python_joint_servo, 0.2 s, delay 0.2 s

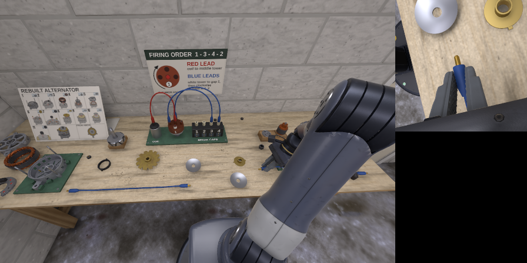R joints 40 34 96 16 71 42, 357 -175 69, -9 42 -90, 100 2 -9, 13. Torso joints 436. Base. Head -2 46. Camera 21 149 663, 69 -3 -72, -4 -100 0
arm.servo_j([0.702, 0.589, 1.682, 0.281, 1.240, 0.727])
arm.gripper.move(0.013)
torso.move(0.436)
base.move(0.000, 0.000, 0.000)
head.move(-0.039, 0.802)

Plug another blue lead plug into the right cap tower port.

arm.servo_j([0.284, 0.277, 1.757, -0.223, 1.113, 1.421])
arm.gripper.move(0.000)
